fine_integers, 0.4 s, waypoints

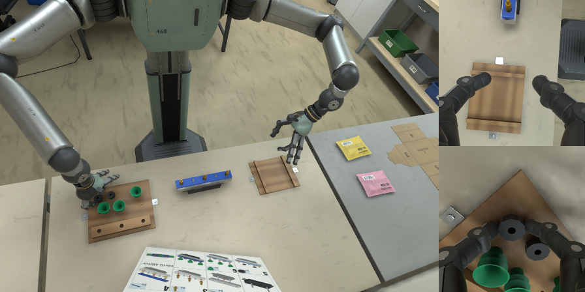R 516 -370 28, 0 0 -100, -81 58 0, 26, tips 0 -23 145, 23 102 129, 0 21 146, -23 101 130. L 513 312 234, 6 -53 -85, -100 -2 -5, 46, tips 0 32 145, 23 -103 129, 0 -31 147, -23 -102 129. Base. Camera 910 -149 972, -47 27 -84, 27 95 15
51600,-37040,2764,-14355,27911,44,2589,0,-2305,14476,2303,10246,12932,0,2054,14634,-2303,10088,13039,51258,31228,23356,19322,-19167,6080,4558,0,3240,14507,2303,-10291,12881,0,-3088,14668,-2303,-10245,12918,0,0,0

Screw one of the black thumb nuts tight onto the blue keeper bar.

51623,-37030,3800,-14351,27913,46,871,0,-941,14046,2303,9202,13801,0,125,13999,-2303,9074,13853,51271,31225,23368,19328,-19177,6071,4592,0,3319,14512,2303,-10199,12932,0,-3151,14660,-2303,-10236,12927,7,-15,-1
